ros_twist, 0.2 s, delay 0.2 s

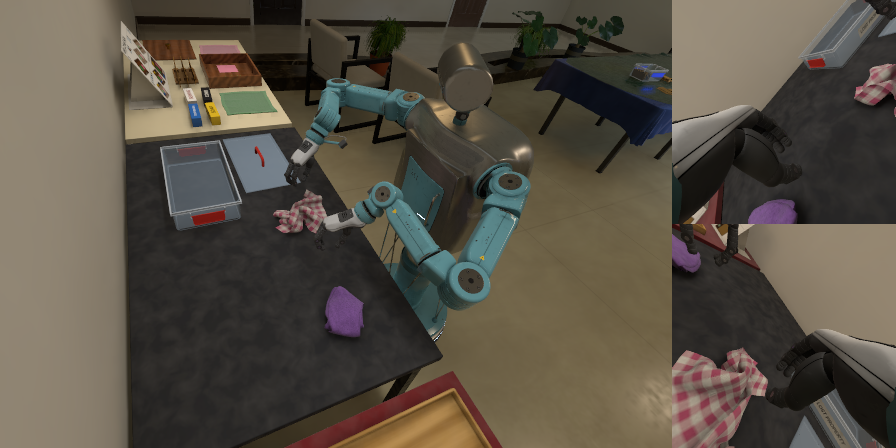R 507 -191 143, 11 2 -99, 90 43 11, 30, tips 15 24 124, 21 69 125, 4 69 125. L 513 100 134, 12 -1 -99, -97 21 -12, 30, tips 15 -24 124, 21 -69 125, 4 -69 125. Base. Camera 837 677 850, -36 -62 -69, -91 39 12

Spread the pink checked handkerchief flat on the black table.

right_twist: {linear: {x: -0.038, y: -0.035, z: -0.030}, angular: {x: -0.01, y: 0.08, z: 0.70}}
right_gripper: {position: 0.030}
right_thumb: {thumb_x: 0.000, thumb_y: 0.000, thumb_z: 0.000}
right_index: {index_x: 0.000, index_y: 0.000, index_z: 0.000}
right_middle: {middle_x: 0.000, middle_y: 0.000, middle_z: 0.000}
left_twist: {linear: {x: -0.027, y: -0.103, z: -0.046}, angular: {x: 0.03, y: 0.08, z: -0.29}}
left_gripper: {position: 0.030}
left_thumb: {thumb_x: 0.000, thumb_y: 0.000, thumb_z: 0.000}
left_index: {index_x: 0.000, index_y: 0.000, index_z: 0.000}
left_middle: {middle_x: 0.000, middle_y: 0.000, middle_z: 0.000}
cmd_vel: {linear: {x: 0.000, y: 0.000}, angular: {z: 0.00}}
